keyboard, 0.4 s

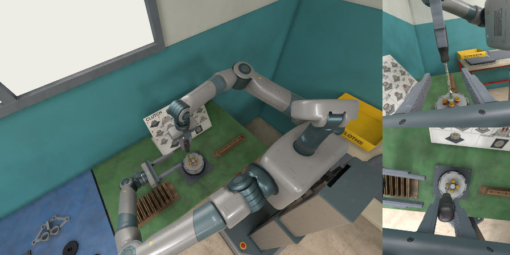R -83 763 464, 0 100 0, 84 0 54, 29. L -147 834 423, 84 3 54, 54 0 -84, 70. Base. Camera 1065, -6 80 60, 100 8 0

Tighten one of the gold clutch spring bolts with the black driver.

R> d1 f1 q11 x28 L> w1
